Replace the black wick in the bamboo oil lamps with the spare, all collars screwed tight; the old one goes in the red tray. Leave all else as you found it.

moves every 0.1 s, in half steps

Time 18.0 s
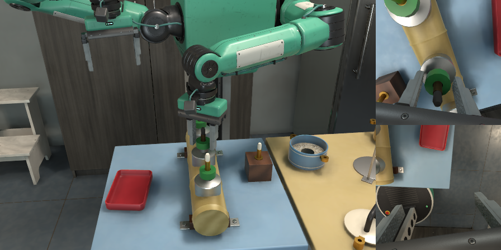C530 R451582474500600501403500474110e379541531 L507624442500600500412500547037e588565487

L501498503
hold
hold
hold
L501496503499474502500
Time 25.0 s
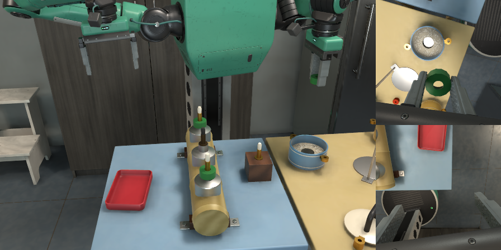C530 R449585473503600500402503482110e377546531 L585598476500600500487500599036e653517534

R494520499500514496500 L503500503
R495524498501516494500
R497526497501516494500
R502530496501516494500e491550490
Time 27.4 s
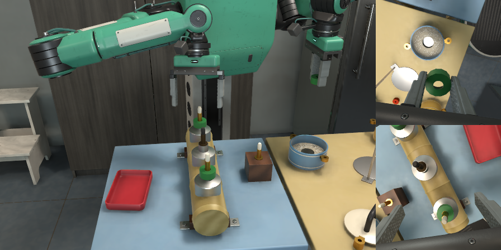C530 R504607461495595470403503526110e414571471 L585598476500600500487500599036e653517534

R533484499477504512500e554438471
R528484497478504510500e548436480
R521484496476506509500e544440484
R517484497476506509500e542444488
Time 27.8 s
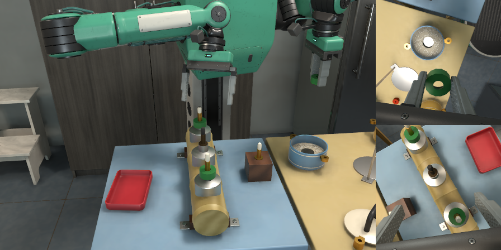C530 R509604460487589455404501529110e425557466 L585598476500600500487500599036e653517534

R515482496479504508500e538446493
R511484494482504507500e534450497
R506486496484504506500e529460500
R503486497487502505500e523468502
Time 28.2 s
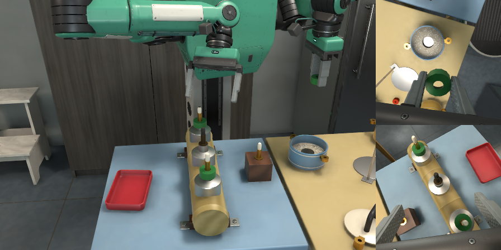C530 R512600459480579442405500532110e433546465 L585598476500600500487500599036e653517534

R503488497488502503500e519472502
R503492499490502502500e514478502
R502494501495502502500e511488500
R500494500497500501500e502494501
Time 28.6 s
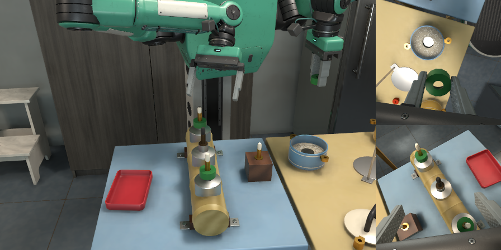C530 R512599458478575438406500533110e437541466 L585598476500600500487500599036e653517534

hold
hold
hold
R501500503
hold
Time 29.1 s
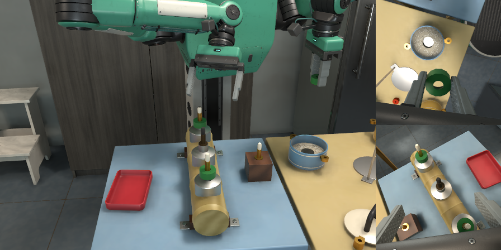C530 R512599458478575438406500533110e437541466 L585598476500600500487500599036e653517534

R498502499500500500460
R495512491500500500460e498492505
R491526481500500500460e492488508
R487536470500500500460e486508502
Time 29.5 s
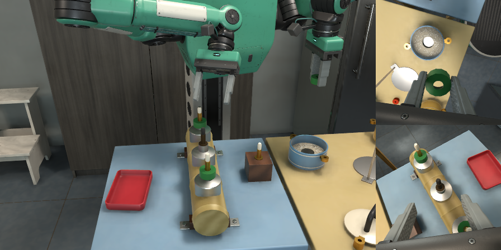C530 R511602455478575438406500533062e436539467 L585598476500600500487500599036e653517534

R484544462500500500470
R483548460
R484548462
R485544465498500499500
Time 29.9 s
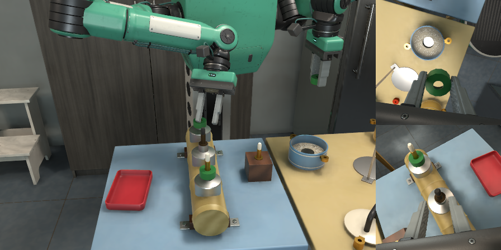C530 R508613446478575438406499533032e432546466 L585598476500600500487500599036e653517534

R488538468
R490526478
R495516487
R497506497
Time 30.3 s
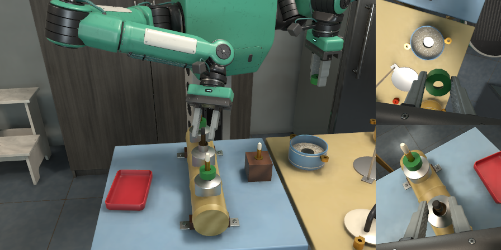C530 R506619441478575438406500533032e429551466 L585598476500600500487500599036e653517534

hold
hold
R501498503500500500468
hold
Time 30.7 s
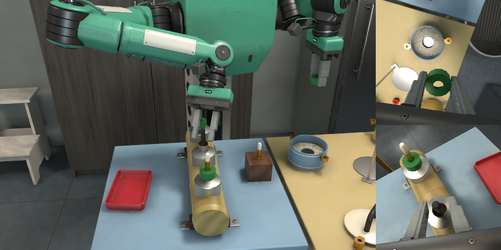C530 R506620441478575438406500533031e429551466 L585598476500600500487500599036e653517534

hold
hold
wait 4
R501496503
hold
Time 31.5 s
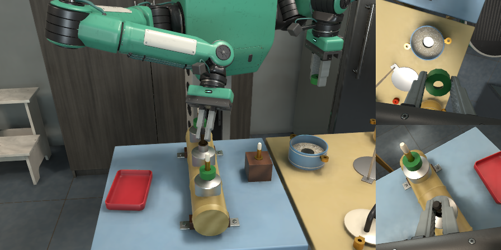C530 R506620441478575438406500533011e429551466 L585598476500600500487500599036e653517534

hold
hold
R499480502
R499460502
R500442504
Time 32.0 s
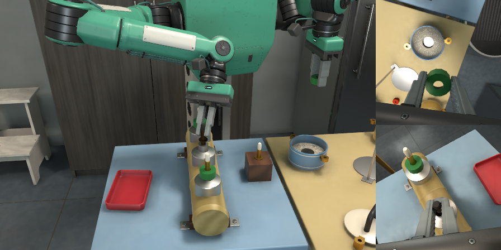C530 R506617441478575438406500533011e429549467 L585598476500600500487500599036e653517534

R498432504e491464516
R493438501505500498500e482470521
R486452498511498496500
R470480493518496493500
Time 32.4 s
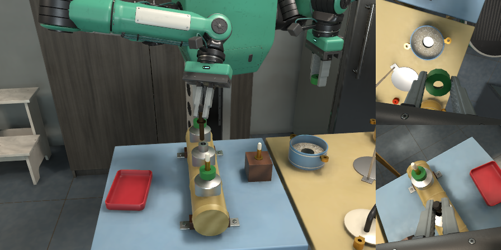C530 R504603441480578441405500532011e424543471 L585598476500600500487500599036e653517534

R453502488526496492500
R444518488531494490500
R443522490533494489500
R445524491533494490500
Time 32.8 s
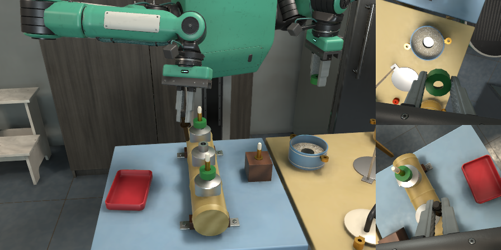C530 R495605438487589457404500529011e408550479 L585598476500600500487500599036e653517534

R448526490534494491500
R449530491534494491500
R449530493534494493500e471520522
R449532493534494493500
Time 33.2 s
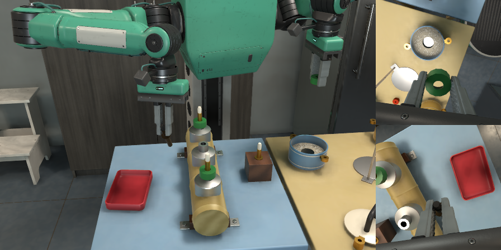C530 R481613436496599485403500524011e400557485 L585598476500600500487500599036e653517534

R450532493534494493500
R452534494534494493500
R452536494534494493500
R454538495534494493500
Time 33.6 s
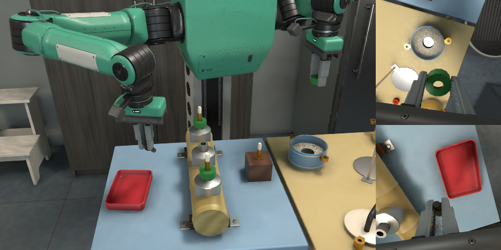C530 R470621434502599511402500519011e397562487 L585598476500600500487500599036e653517534

R457540494535492496500
R460542496535492496500
R464544497535494496500
R467548501533494495500
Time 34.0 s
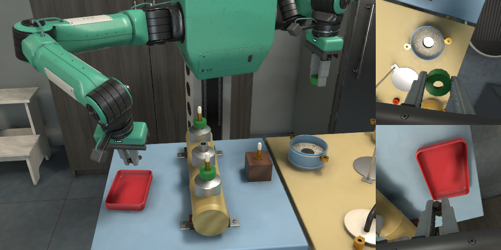C530 R462629433505594535401500515011e399566484 L585598476500600500487500599036e653517534

R473550501532494497500e532522466
R481546503529494498500e534518467
R489538504525494498500e537518466
R496528505518496499500
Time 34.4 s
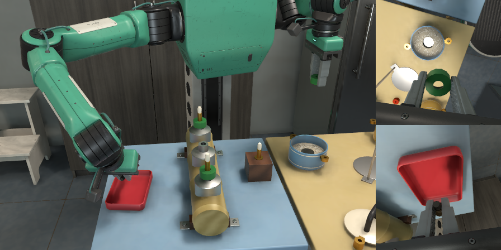C530 R456641433506581558400500510011e406571477 L585598476500600500487500599036e653517534

R498518504511498500500
hold
R500500504502500501500
hold
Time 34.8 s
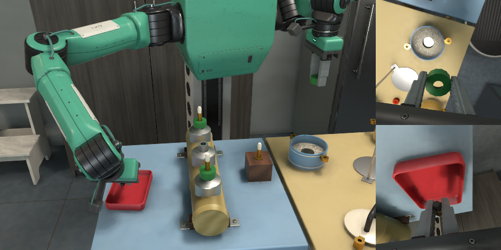C530 R456644433505578563400500509011e408572476 L585598476500600500487500599036e653518534

R501498503500500500500
R502500501
R501508503
R501518503
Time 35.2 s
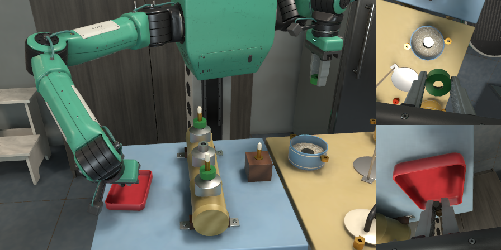C530 R456644433505578563400500509011e408573475 L585598476500600500487500599036e653518534

R499526502
R500530500
R501526503
R503518503
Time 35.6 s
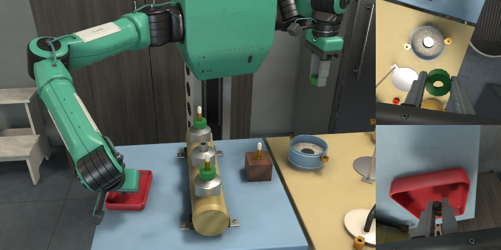C530 R456651433505578563400500509011e409576474 L585598476500600500487500599036e653518534

hold
R501500503
hold
hold
R502498501500500500521
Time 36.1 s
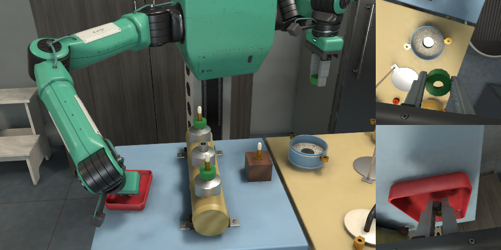C530 R456653433505578563400500509011e409576474 L585598476500600500487500599036e653518534

hold
hold
hold
hold
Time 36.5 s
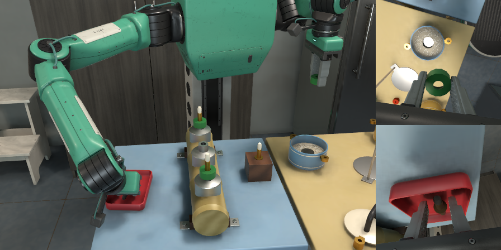C530 R456653433505578563400500509032e409576474 L585598476500600500487500599036e653518534

hold
R501480503
R503458503498500499500
R509434504491500500500
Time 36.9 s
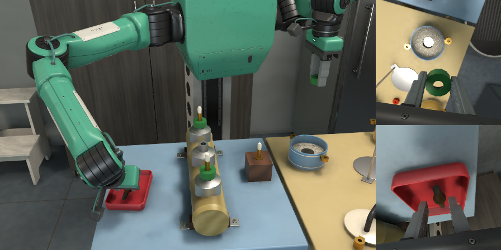C530 R456649433506578562400500509032e408575475 L585598476500600500487500599036e653518534

R520418504486500502500e485464513
R538412508484500502500e491460509
R555416513484500502500e498464505
R569426517482500501500e508466497
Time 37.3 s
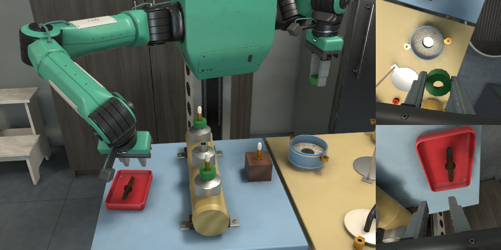C530 R466629435504586551400500509032e405567478 L585598476500600500487500599036e653517534

R580434518482500501500
R585444520484500502500
R591454522484500502500
R594462524482500501500e536470479
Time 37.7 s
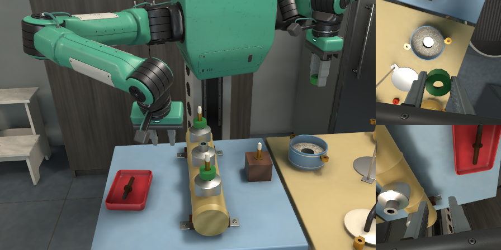C530 R485618439503592539400500509032e409560476 L585598476500600500487500599036e653517534

R599468524482500501500
R599474524482500501500
R601480525485500500500
R601486525483500499500e564474469
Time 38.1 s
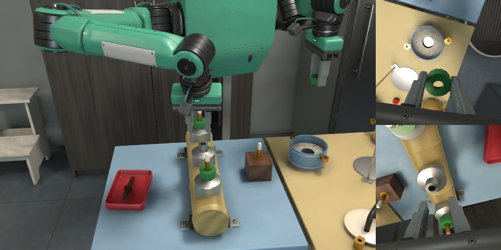C530 R507613443502596527400500508032e420554470 L585598476500600500487500599036e653517534

R601494525482500501500e570472470
R600500527482502501500e575478470
R600508527482500501500e581484470
R599518524482500501500e585488472
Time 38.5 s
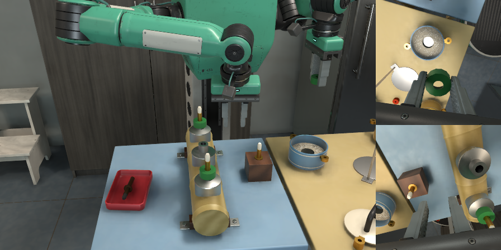C530 R529614449500599513400499509032e436549464 L585598476500600500487500599036e653517534

R593528521483500499500e586494474
R573540519485500500500
R551546514487500501500
R529540508491500500500
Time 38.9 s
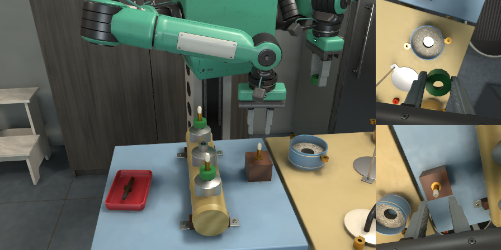C530 R542622451500600503400499509032e452548459 L586598476500600500487500599036e653517534

R512530503494500499500
R501516503
R499502502
hold
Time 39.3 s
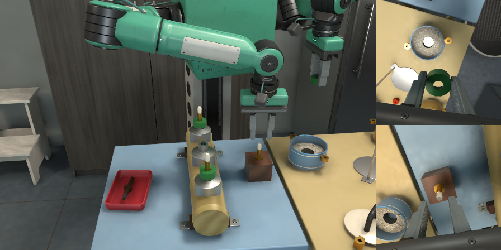C530 R544627452500600500400500509032e454550458 L585598476500600500487500599036e653517534

hold
hold
hold
R497498501
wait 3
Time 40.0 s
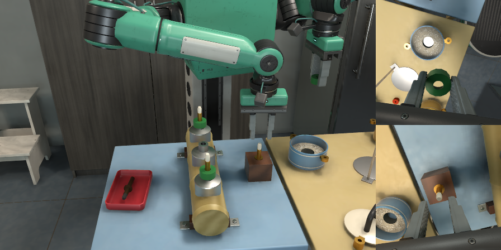C530 R544626451500600500400500509032e453550458 L585598476500600500487500599036e653517534

R497518501
R497538501
R497554501
R497560501e508528492
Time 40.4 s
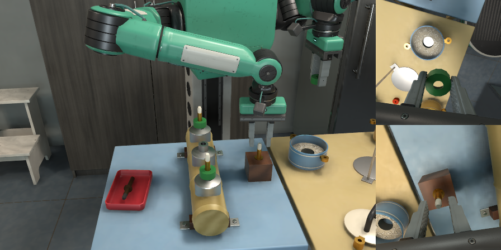C530 R544632451500600500400500509032e454554457 L585598476500600500487500599036e653517534

R497552501
R499534502
R499516502
hold
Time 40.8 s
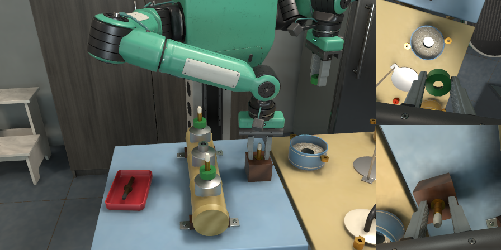C530 R543642451500600500400500509032e455558456 L585598476500600500487500599036e653517534

hold
R499496502500500500468
hold
hold
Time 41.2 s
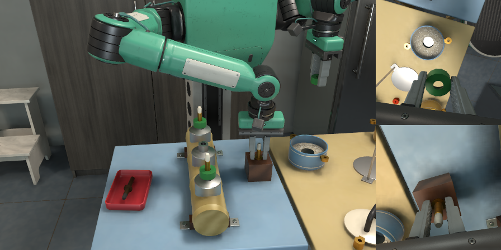C530 R543642451500600500400500509022e455558456 L585598476500600500487500599036e653517534

hold
R499502502
hold
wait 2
R499484502
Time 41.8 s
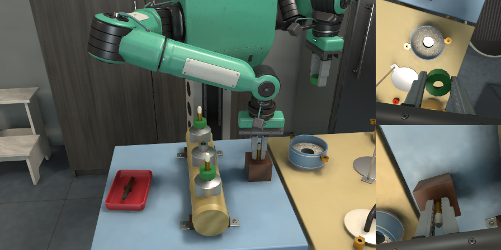C530 R543642451500600500400500509011e455558456 L585598476500600500487500599036e653517534

R499464502
R499442502
R499426502
R496422500e491462511
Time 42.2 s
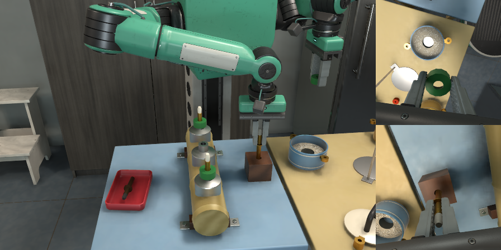C530 R543629451500600500400500509011e453552458 L585598476500600500487500599036e653517534

R487426499e484464512
R464428493e462470516
R441430485e440476522
R425438482e430482526
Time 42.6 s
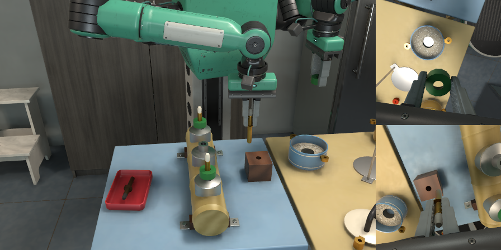C530 R534613449500600500400500509011e445545462 L585598476500600500487500599036e653517534

R414446482e424490530
R411454478e423496531
R411464478e426502533
R419476482e436506531
